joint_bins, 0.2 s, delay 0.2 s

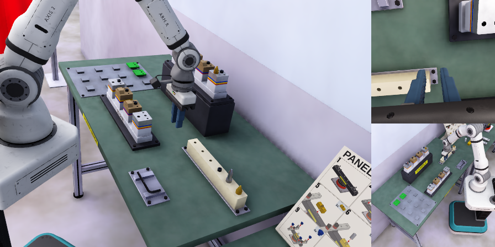R joints 47 23 120 1 37 -14, 365 -322 117, 0 1 -100, 55 84 1, 22. Torso joints 556. Base. Camera -458 -724 691, 77 35 -53, 48 -87 13

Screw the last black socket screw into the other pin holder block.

144 142 106 128 136 112 50 128 128 128 128
